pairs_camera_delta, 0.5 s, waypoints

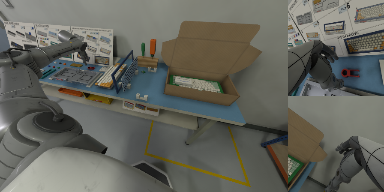R 598 -226 305, 5 54 84, 25 -82 51, 104, tips 9 -10 133, 25 112 135, 6 113 135, -11 113 131. L -495 -298 824, 0 68 74, 33 70 -64, 61, tips 12 -12 134, 25 -89 135, 6 -89 135, -11 -90 131. Base. Camera 481, 0 -67 -74

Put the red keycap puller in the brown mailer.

R: position x=+0 y=+0 z=+0 thumb thumb_x=+0 thumb_y=+0 thumb_z=+0 index index_x=+0 index_y=+0 index_z=+0 middle middle_x=+0 middle_y=+0 middle_z=+0 ring ring_x=+0 ring_y=+0 ring_z=+0 | L: position x=-1 y=+30 z=+36 rotation rx=-0.1 ry=-0.3 rz=-0.4 grip=-17 thumb thumb_x=+2 thumb_y=-8 thumb_z=+0 index index_x=+0 index_y=+10 index_z=+0 middle middle_x=+0 middle_y=+10 middle_z=+0 ring ring_x=+0 ring_y=+10 ring_z=+0 | base forward=+0 left=+0 turn_left=+0.0
